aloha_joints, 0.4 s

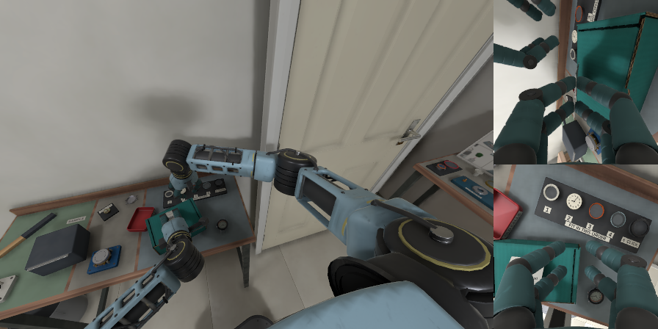R joints 66 18 -73 74 53 -79 136, 594 -58 988, 30 4 -95, 14 -99 0, 24, tips 18 -20 131, 19 20 131, -19 20 131, -19 -20 131. L joints 31 19 -73 105 -24 -82 78, 504 18 976, 87 4 -50, -50 -2 -87, 0, tips 19 6 130, 19 -6 130, -19 -8 130, -19 4 130. Torso joints 816. Base. Camera 125 -41 1519, 62 -36 -70, -51 -86 0
[0.536, 0.323, -1.274, 1.840, -0.417, -1.438, 1.365, 0.00, 0.019, 0.006, 0.130, 0.019, -0.006, 0.130, -0.019, -0.008, 0.130, -0.019, 0.004, 0.130, 1.155, 0.306, -1.282, 1.287, 0.930, -1.386, 2.368, 0.21, 0.018, -0.020, 0.131, 0.019, 0.020, 0.131, -0.019, 0.020, 0.131, -0.019, -0.020, 0.131, 0.816, 0.000, 0.000, 0.000]

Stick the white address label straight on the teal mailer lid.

[0.528, 0.315, -1.282, 1.800, -0.432, -1.409, 1.387, 0.00, 0.019, -0.001, 0.126, 0.019, 0.009, 0.123, -0.019, 0.005, 0.123, -0.019, -0.010, 0.123, 1.175, 0.182, -1.320, 1.174, 0.920, -1.367, 2.408, 0.22, 0.018, -0.019, 0.131, 0.019, 0.020, 0.131, -0.019, 0.020, 0.131, -0.019, -0.020, 0.131, 0.815, 0.000, 0.000, 0.000]
